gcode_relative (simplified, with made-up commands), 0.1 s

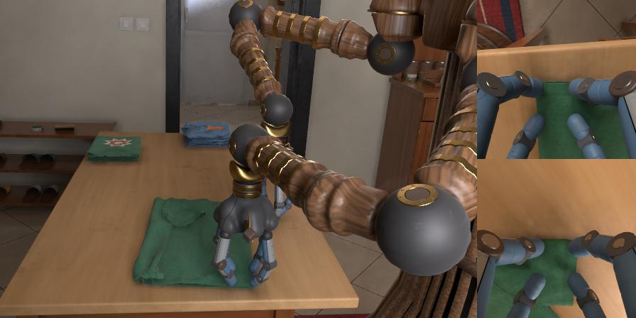R 418 -114 26, 0 0 -100, -18 98 0, 47, tips 0 -34 179, 33 0 179, 0 33 179, -34 0 179. L 525 187 26, 0 0 -100, 75 66 0, 48, tips 0 34 179, 34 0 179, 0 -34 179, -34 0 179. Base. Camera 655 1064 584, -12 -94 -33, -99 10 5

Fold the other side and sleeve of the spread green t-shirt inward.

T1 G91 G1 X-0.2 Y-0.6 Z-0.4 A0.0 B0.0 C0.0 S47.5
T2 G91 G1 X0.1 Y0.0 Z-0.5 A0.0 B0.0 C0.0 S48.2
